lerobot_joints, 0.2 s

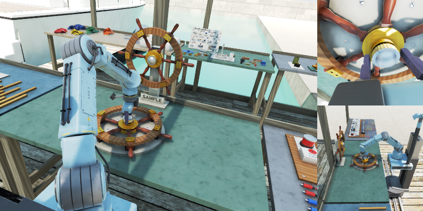R joints -38 46 -39 95 19 60 44, 590 128 77, 0 0 -100, -97 -26 0, 63. Torso joints 527. Base. Camera -251 -288 651, 84 26 -48, 34 -94 8
{"j1.pos": -38.3, "j2.pos": 46.2, "j3.pos": -38.6, "j4.pos": 95.3, "j5.pos": 18.8, "j6.pos": 60.2, "j7.pos": 44.4, "grip.pos": 88, "t1.pos": 526.5, "forward.pos": 0.0, "left.pos": 0.0, "turn_left.pos": 0.0}

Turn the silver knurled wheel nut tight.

{"j1.pos": -35.3, "j2.pos": 43.5, "j3.pos": -30.7, "j4.pos": 96.2, "j5.pos": 12.8, "j6.pos": 56.4, "j7.pos": 25.5, "grip.pos": 88, "t1.pos": 526.5, "forward.pos": 0.0, "left.pos": -0.1, "turn_left.pos": 0.0}
